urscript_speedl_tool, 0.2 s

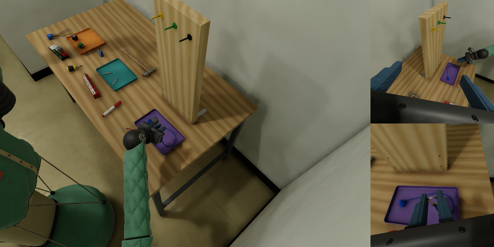R -87 917 551, 42 62 66, 85 0 -53, 17. L -407 424 961, 81 50 -32, -46 19 -87, 110. Camera 1843, 2 85 53, 100 -3 0

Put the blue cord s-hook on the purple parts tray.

speedl(in_tool([-0.139, -0.134, 0.090, 0.05, -0.05, -0.05]), a=5) # right
rq_move(255) # right
speedl(in_tool([0.000, 0.000, -0.001, 0.00, 0.00, 0.00]), a=5) # left
rq_move(0) # left
